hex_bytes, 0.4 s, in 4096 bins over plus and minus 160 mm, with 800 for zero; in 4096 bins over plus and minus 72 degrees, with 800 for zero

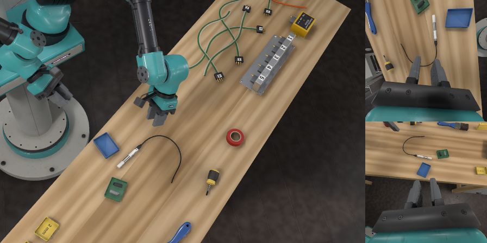R -189 1240 702, 70 61 -37, -36 -15 -92, 20. L 96 1288 680, -16 89 -43, -51 30 81, 26. Camera 1451, 12 88 46, 99 -14 0

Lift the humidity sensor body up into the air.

96F73E9F788691B6D7C889D886BC2F72F81B629B98
